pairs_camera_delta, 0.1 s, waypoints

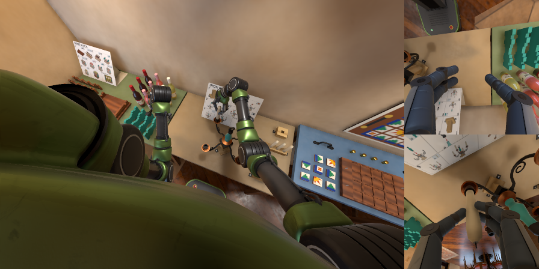R 109 -154 872, -7 56 82, 75 58 -33, 13, tips 0 -16 144, 12 14 146, -12 13 146. L -229 -109 801, 3 44 90, -83 -49 27, 48, tips 0 33 146, 12 -32 147, -12 -32 146. Base. Camera 1827, 0 -42 -91

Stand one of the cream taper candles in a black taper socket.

R: position x=-1 y=+8 z=+17 rotation rx=-0.3 ry=+0.5 rz=-0.2 grip=-12 thumb thumb_x=+0 thumb_y=+11 thumb_z=-4 index index_x=+0 index_y=-8 index_z=-3 middle middle_x=+0 middle_y=-8 middle_z=-3 | L: position x=-1 y=+0 z=+0 grip=+1 thumb thumb_x=+0 thumb_y=+1 thumb_z=-1 index index_x=+0 index_y=+0 index_z=+0 middle middle_x=+0 middle_y=-1 middle_z=+0 | base forward=+1 left=+0 turn_left=+0.0
